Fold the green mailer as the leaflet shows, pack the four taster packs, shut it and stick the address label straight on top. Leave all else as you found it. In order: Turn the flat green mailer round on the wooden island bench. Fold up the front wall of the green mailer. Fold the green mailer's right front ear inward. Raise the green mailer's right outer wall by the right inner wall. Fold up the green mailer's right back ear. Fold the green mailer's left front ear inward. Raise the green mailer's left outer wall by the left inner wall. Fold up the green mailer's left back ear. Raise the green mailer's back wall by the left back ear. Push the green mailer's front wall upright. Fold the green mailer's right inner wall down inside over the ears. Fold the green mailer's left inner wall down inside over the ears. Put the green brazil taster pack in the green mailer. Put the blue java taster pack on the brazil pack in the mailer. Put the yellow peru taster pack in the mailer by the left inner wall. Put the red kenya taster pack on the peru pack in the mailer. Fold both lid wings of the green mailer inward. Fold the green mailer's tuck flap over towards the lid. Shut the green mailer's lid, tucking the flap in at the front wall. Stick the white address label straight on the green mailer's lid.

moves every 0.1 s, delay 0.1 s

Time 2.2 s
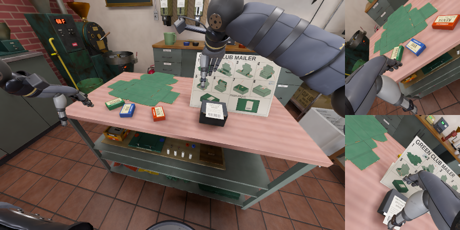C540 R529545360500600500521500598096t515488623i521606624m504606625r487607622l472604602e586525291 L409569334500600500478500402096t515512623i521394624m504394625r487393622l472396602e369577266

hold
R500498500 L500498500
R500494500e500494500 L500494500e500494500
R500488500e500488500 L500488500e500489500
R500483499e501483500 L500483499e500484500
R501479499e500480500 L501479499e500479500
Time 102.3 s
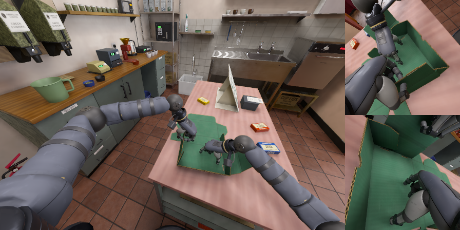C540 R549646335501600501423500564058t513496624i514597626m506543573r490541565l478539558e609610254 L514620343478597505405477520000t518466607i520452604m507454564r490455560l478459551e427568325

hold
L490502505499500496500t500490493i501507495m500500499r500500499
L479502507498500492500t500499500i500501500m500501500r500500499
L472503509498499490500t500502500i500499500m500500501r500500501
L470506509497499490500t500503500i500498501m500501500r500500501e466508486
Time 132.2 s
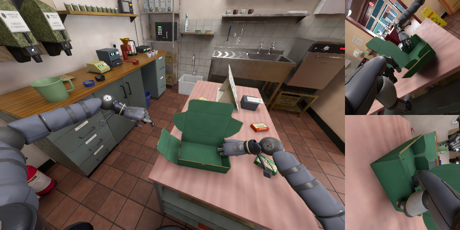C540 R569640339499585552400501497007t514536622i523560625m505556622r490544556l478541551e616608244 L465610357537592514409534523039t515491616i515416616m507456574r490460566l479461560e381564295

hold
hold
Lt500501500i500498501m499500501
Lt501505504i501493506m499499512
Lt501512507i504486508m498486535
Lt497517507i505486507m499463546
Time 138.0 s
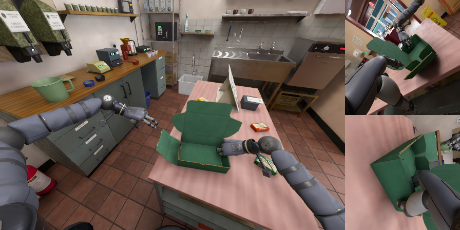C540 R569640339501586551400503497007t514536622i523560625m505556622r490544555l478541551e616607245 L465610357537592514409534523096t515513623i523397625m507394625r490460566l479461560e381564295

L509541501495502489500t500485501i500511500m500512500
L512546500495502487500t500487500i501510499m500512500e515538506
L516548499494502486500t500487500i501511500m500512500e520549503
L518544498494502487500t500489500i500512500m500512500e523550500
L522522498496502491500t500497500i500506500m500511500e519537499
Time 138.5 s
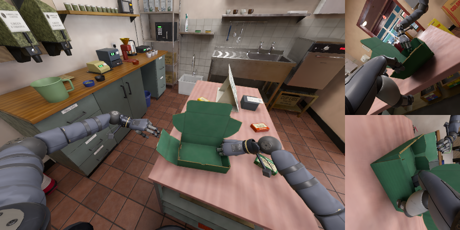C540 R569640339501586551400503497007t514536622i523559625m505556622r490544555l478541551e616607245 L471630356556583505419554522061t515489624i524414625m507413625r490460566l479461560e388581297

L525499497499501496500t500498500i500505500m500505500e511521498
L528485497501500499500t500501500i500501500m499500500e506512497
L529482496502500500500t500490499i499506500m500504499r500500499l500500499e505506500
L531483496503500500500t501477495i499512498m500511497r500500497l501500497
L531485497504500500500t502468492i499517497m500516496
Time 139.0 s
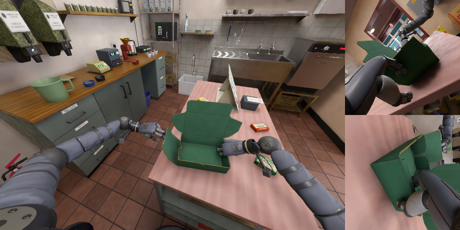C540 R569640339501586551400503497007t514536622i523559625m505556622r490544555l478541551e616607245 L484630353563578502424561523045t515483624i524423625m506422625r490460566l479461559e394593297

L532490496504500499500t499508501i501496500m500497501r500500501l500500501
L533494496504500499500m500489503
L533499496505500497500t499521504m500487504
L531504497507500495500m500492502r500500501
L525512498509501495500m500499500e513514500
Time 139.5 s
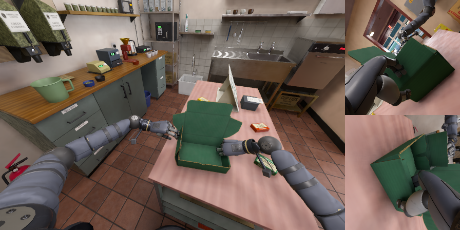C540 R569640339501586551400503497006t514536622i523559625m505555622r490544555l478541551e616607245 L501625351565576509425561528041t515480624i524425625m506423626r490460566l478461559e400596300

L519518499510501496500i500498501m500502499e511513498
L514517498511498502500m500503499
L511513497511495509500i500497501
L508509497511494512500m500501500
L507508497510493514500
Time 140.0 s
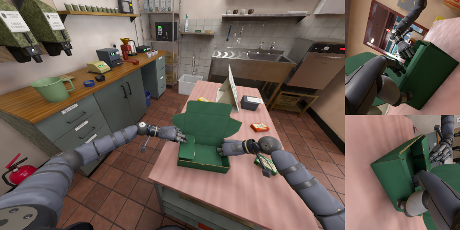C540 R569640339501586552400503497006t514536622i523559625m505555622r490544555l478541551e616607245 L511631349564573524425554537045t515483624i523423626m506423625r490460566l478461559e403599300

L506507498508492515500
L504507498507491515500
L503507498506491514500
L503508497504492513500
L504509498504493513500i501501500
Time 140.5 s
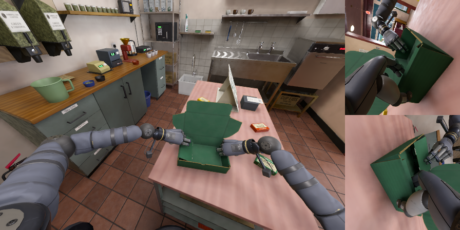C540 R569640339501586551400503497006t514536622i523559625m505555622r490544555l478541551e616607245 L513633348540581544409528531045t515483624i523423625m506423625r490460566l478461559e401585308

L504510499504492514500
L503506501503493510500
L501503502502496505500i501500500
hold
Li501500501
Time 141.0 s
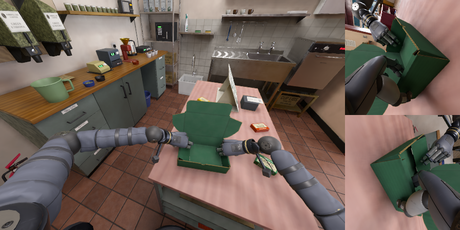C540 R569640339501586551400503497006t514536622i523559625m505555622r490544555l478541551e616607245 L513635347520583552403510522044t515483624i524424625m506423625r490460566l478461559e405585310

hold
L499503503t500496500m500504500
L499506504499504499500t500495500i500499500m500505500
L498509505498508497500m500505500
L497511506498509496500t500499500i500502499m500501500
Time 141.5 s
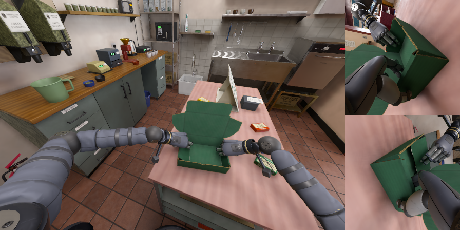C540 R569640339501586551400503497006t514536622i523559625m505555622r490544555l478541551e616607245 L513636347521583551403510524040t515480624i524424626m506427625r490460566l478461559e405585310

L497511506499508497500t500494499i500506499m500502499r500500499
L497513505499504498500i500506499m500502499r500500498l500500499
L497514504t500493499i500506500m500503499r500500498l500500498
L498516503500500502500t501494499i500505500m500503500r500499498
L498519503500500505500t502492499i500505500m500504500r500500498l501499498
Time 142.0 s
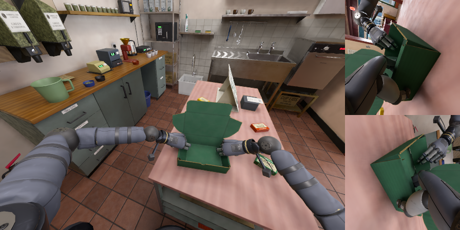C540 R569640339501586551400503497006t514536622i523559624m505555622r490544556l478541551e616607245 L513639348532582547407516534031t515475624i524429625m506431624r490460564l478461558e404582311

L498521502500500506500t501491498i499505499m500504499r500500499
Rt506533483r500499500 L497523502499500506500t501490498i499506499m500504499r500501499l500499498
Lt501489498r500501499
Ri497485493 Lt501489498i500506499r500501499l500500498
Lt501491499i500504500r500500499l501499498
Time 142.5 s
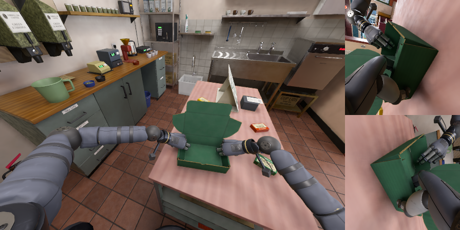C540 R569640340501586551400503497005t513536622i523558624m505555622r490544556l478541551e616607246 L512640349526583549406509534024t515473623i523432624m506436624r489457559l478460555e406582313

Lt501494499i500502500m500498500r501500499l501499498
L497521502t501497500i500500501m500497501r501500499l500499498
L497518500t502490498i500504499m500501500r501502500l500500499
L496510497t503483496i499508498m500505498l501501500
L496504496t503480495i499510498m500507498r500502502l501501501
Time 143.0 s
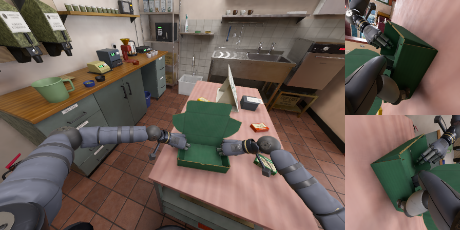C540 R569640340501586551400504497005t513536622i522558624m505555622r490544556l478541551e616607246 L512641349525583549406509534025t514473623i523433625m506435624r489456557l478458552e406582313

L496501498t503479494i499510497m500506498r500502502
L497498500t503479493i499511497m499506498
L498497501t503478493i499513496m499508497
L498498502t503478492i499514496
L497500503t503476491i498514496m500509497r500501500
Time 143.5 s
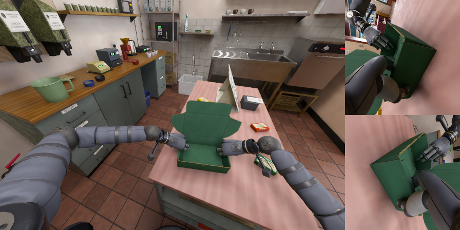C540 R569640339501586552400504496004t513536622i522557624m505554622r490544555l478541551e616607245 L511639347525584548406508534017t514469623i523435625m506440623r490457559l478460553e404581311

Lt503475491i498515496m500509497
L497501503t503474490i498515495m500510496
L497502503t503472489i498516494m499511495r500501499
L497505503t503471488i497517494m499512495l500499499
L498508503t503471487i497518493m499513494
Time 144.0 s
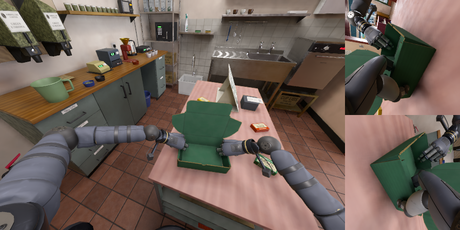C540 R569640339501586552400504496004t513536622i522557623m505554622r490544555l478541551e616607245 L510639347525584548406508534012t515466623i524437625m506441623r490457559l478460553e403580311

L498509503t503470487i497519493m499514494
L498510503t503469486r500501499
Lt504468485
Lt504466484
Lt504465483i496518492m500513493l500500499
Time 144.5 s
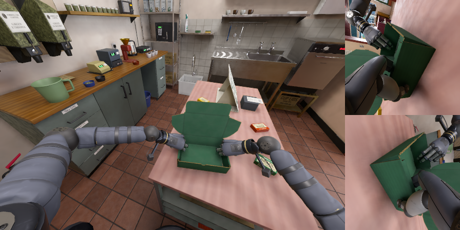C540 R569640339502586552400504497004t513536622i522556623m505554622r490544556l478541551e616607245 L510640348525584548406508534009t515466623i525440625m505444623r489456558l478459552e404581311

hold
R501512500500499504500 L498511501t504464482i496519492m500514493r500501499
R502515498501498510500 L497514499499498500500t505463481i495519492
R503518497501498512500r500499500 L496517497499497500500
R503520497499499509500 L496519497
R503523497r500499499 L496521498
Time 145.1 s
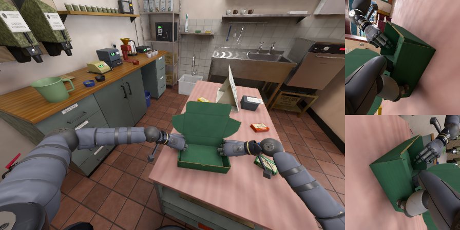C540 R569640339494584554400496495004t513535622i522555623m505553622r489545557l478541551e616608243 L511640347524584549406508532008t514466623i522441625m506444624r489456557l478459551e404582311

R503525498 L496523499
R502526498r500499499 L496524499
R502526498
hold
hold
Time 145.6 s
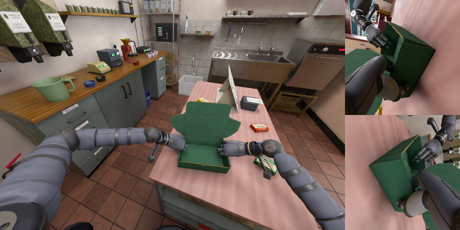C539 R569640340492583555400494495004t513535622i521555623m505553622r489545558l478541551e616609244 L511641348524583550406509532008t513466623i521442625m506444623r489456557l478459551e404583312

hold
R503525498t503520492i500493497m500495497r500499500 L496523500t503478491i500510496m500508496r500501500
Rt500502500i500499500m500499500r500500501 L496523499t500498500i500501500m500501500r500500501
R503525498t500499500i500501500m500501500r500500501 Lt500501500i499499500m500499500
Rt500498500i499503500m500503500r501500500 Lt500502500i499498500m499497500
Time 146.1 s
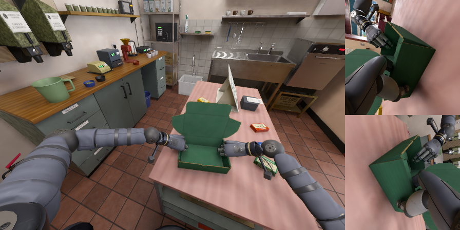C539 R569640339492583555400493495006t513534623i522556623m504554622r489546558l478541551e616609243 L511640347524583550406509532011t513468624i522441625m506444624r489456557l478459551e404583311

Rt501497500i499504500m500504500r501500500 Lt500503500i499497500m500496500
Rt501495500i500506501m500506501r500499501l500500501 L496523500498499501500t500506500i500493500m500493500r500501502l500500501
Rt502494501i501506501m501508502r500496504 Lt501506500i501495500m500493501r501503505
Ri502505501m501507502r500494507l501498505 Lt501503500i502497500m500495501r501502506l501502505
Rt501498501i502504501m501505502r501495508l501499503 Li502499500m500497501r501504510l501501504
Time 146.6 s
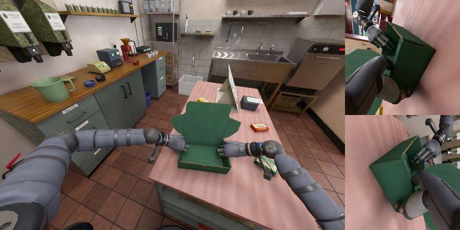C539 R569640339490583554400492495021t514527623i522563624m505563624r489544558l478541552e616609243 L511640347525583550405510531025t514474624i522434625m506435624r489457557l477459552e404583311

Rt501500501i501503501m501503501r501497508l501498504 L496523501r501503509l502502504
Rr501498508l501498503 Li501499500r501502510l501501503
Rt500499500i500503500m501503500l501499503 Lt501502500i500497500m500497500r500500510l501501503
R502517501498500500500t500491500i500511500m500511500r500498509 L499518502498500502500t501510500i500489500m500488500r500500511
R500509502t500482500i500518500m500518500r500498509 L502510502499500502500t501518500i500481500m500481500r500501511
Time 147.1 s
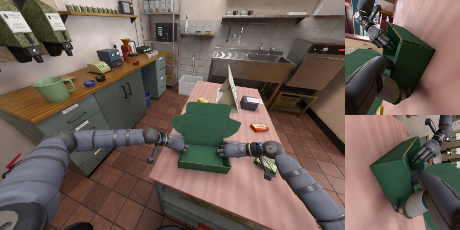C539 R569640339490583555401491495028t515525624i523568625m506568625r490541561l479538558e616609243 L511640347526582550406511531029t515476624i524431625m506431625r490459561l479461558e403583311

R500500502496502501500t500476500i500523500m500524500r500499510l500501501 L503501503496498502500t500523500i500477500m500477500r500501511l500499501
R502490503492505502500i500517500r500499511 L502492503492494502500r499500511
R504480502489507503500l500500501 L498482502489492502500t500509500i500492500r499499509
R505472498488507503500r500500501 L494475499487492502500r499499506
R506467492486505501500r500501494 L490469495486494503500r500501496e496477505
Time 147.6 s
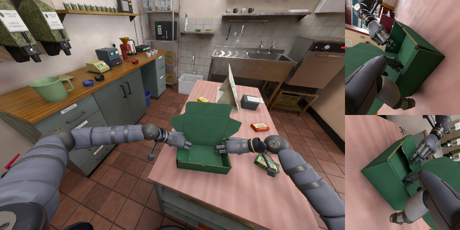C540 R569634336491589544401489504079t515500624i523594625m506594625r490539574l479539559e616606242 L509634344520589542403512521080t515500624i524405625m506406625r490460576l479461560e401581308

R508464489485503500500r500501493 L488464492486497505500r500501493
R508468489486502499500r500501496 L489467492487499505500r501501493
R507474491488501499500 L491473492489500504500r500500497
R504484494493500499500r500500499 L494483494492500503500r500500498
R502494498497500500500 Lr500498497
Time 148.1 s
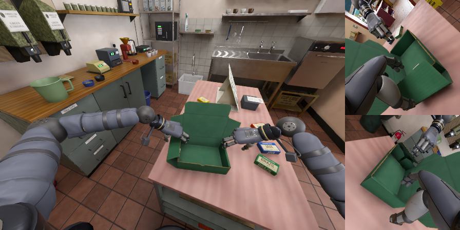C540 R573617331494597523401491511080t515499624i523594625m506594625r490540567l479539559e621597249 L503618340512597521401509515080t515501624i524406625m506406625r490461569l479461560e399570311

L500500500r500499499
R500501500 Lr500499499
hold
hold
hold
R499502499 L499501499
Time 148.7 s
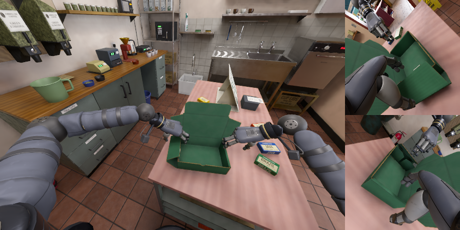C540 R573617331494598521401491511080t515499624i523594625m506594625r490540566l479539559e621596250 L503617340511597519401509514080t515501624i524406625m506406625r490460567l479461560e399569311

hold
hold
hold
R490501502498506500500 L496500504499500496500t500493500i500506500m500506500
R478503504495512499500 L492499508498501492500t500487500i500512500m500512500
R471503505493515499500 L489499510498502490500t500487500i500512500m500512500
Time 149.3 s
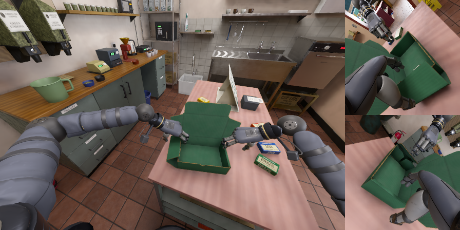C540 R572617331495598520401492515080t515499624i523594625m506594625r490540566l479539559e620597250 L502617340513597519402511514077t515499624i524407625m506407625r490460567l479461560e398570310

R469502505492516499500 L489499510498502490500t500489500i500512500m500511500
R469503505492516500500 L490501509497502490500t500490500i500505500m500504500r500500498l500500499
R470504505493516500500 L491502509497502490500t500499500i500502500m500502500r500500499l500501500
R471506505493516499500 L488504508497502489500t500497500i500504500m500503500
R472510505493515499500 L486507507497502489500t501482496i499512498m500511497r500500498l500500498
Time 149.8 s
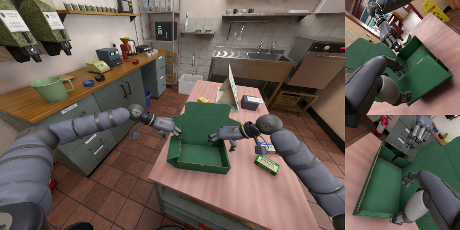C540 R556619333500600507410497543080t515499624i523594625m506594625r490540566l479539559e615599258 L498617345532594514406530517046t515482624i524422625m506421625r490460565l479461559e393575304

R480523503495511500500 L485510505497502489500t500494500i500503500m500503500r500499500l501500500
R490536501497506500500 L485511504497502489500t500505501i500496501m500498501r500500501l500500501
R498543500 L485513503497502490500i501494501
R500542500 L486516503498502490500
R500536499 L490519502498502491500
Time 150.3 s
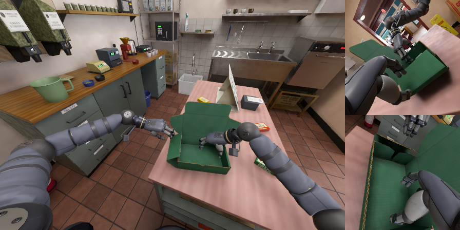C540 R547633334502600498418503558080t515499624i523594625m506594625r490540566l479539559e609605259 L490621347551586507415549518041t515480625i524424626m506425625r490460566l478461560e389584297

R500528499 L494520501498501492500e504514495
R500521500 L499520500499501494500e505512497
R500516500 L504519499500501496500
R501513499 L516510498501500498500
R502513499 L528501498503500499500
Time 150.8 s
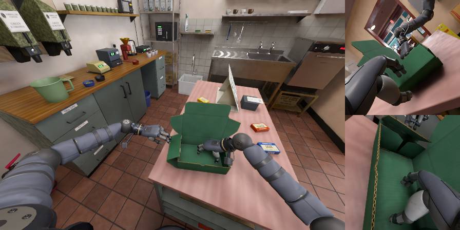C540 R547646335500600500418500557079t515499624i523594625m507593624r490540566l479539559e607610256 L488631348562578504423561519044t515482625i524424625m506424625r490460566l478461560e392592295

Rm500503502 L532495498507500499500
L531494497510500498500
Rm499504502 L529497498512501495500e510509503
Ri501502500 L526502499513501494500
Rt501501500m499505502 L520505499513499500500
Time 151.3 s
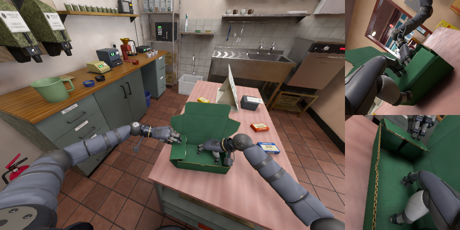C540 R547645335500600501418499557079t515499624i523593625m507592624r490540566l479539559e607610256 L504629346566574514426561528044t515483625i524424625m506424625r490460566l478461560e397596298

L513506499512496508500
Rm499506502 L508507499511494512500
L505507499509493513500t499500499
Rm499507502 L504506499507492513500i499500500
L504505499505492513500e501455524
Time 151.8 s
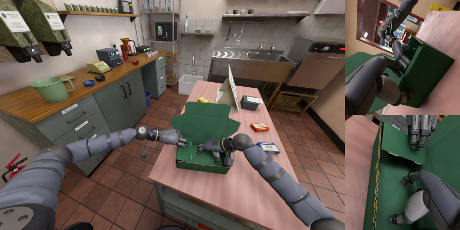C540 R547645335500600501418499557080t515499624i524595626m506592624r490540566l479539559e607610256 L510632346554577535417543534044t515483624i524424625m506424625r490460566l478461560e397592301

Rt501502501 L502504499504493511500e506457523
Ri499500500m499508503 L501504500503494509500t500500501e506472515
Ri499499500 L502505498502496508500e507493507
Rm499509502 L503505499501496508500i501500500e505508501
L503506500502494510500e507517499
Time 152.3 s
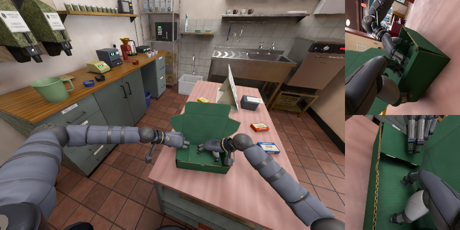C540 R547645335500600501418499557079t515499625i524595625m506592625r490540566l479539559e607610256 L511633344534582547407524527044t515483625i523424625m506424625r490460566l478461560e399576310

Rt501501500 L503506500504492512500
Rm499510502 L503504501503494509500
hold
Rm499510501 L500502503500499501500
Rm499511501 Li500499500
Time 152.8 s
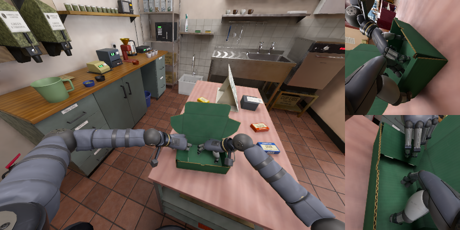C540 R547645335500600502418499557079t515500625i523594625m507593626r490540566l479539559e607610256 L511635344517583552402509518044t515483625i524424625m506424625r490460566l478461560e403582310

hold
Lt500497500m500502500
L500504503499503499500t500494500m500505500
Rm498512501 L499508504499507497500
Rt501500500 L497510505499509496500t501497499i500501500m500501500
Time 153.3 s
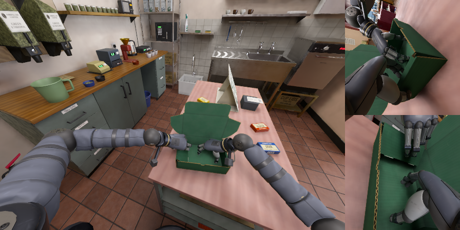C540 R547645335500600501418499557079t515500625i523594625m507593625r490540566l479539559e607610256 L511636344520583552403510521039t515479625i524423625m506427625r490460566l478461560e402582310

L497510505498509496500t501493498i500505499m500501499r500500498l501500499
Rt501499499 L498511505499506497500t501490498i500507500m500504499r500500497l501500497
L499513504i500506500r500500497
Rm498513501 L499515503500500501500t501492499i499505500m500504499r500500497l500500497
Rm499513500 L499518502499500504500t501490498i499505499m500504499r500500497l500499498
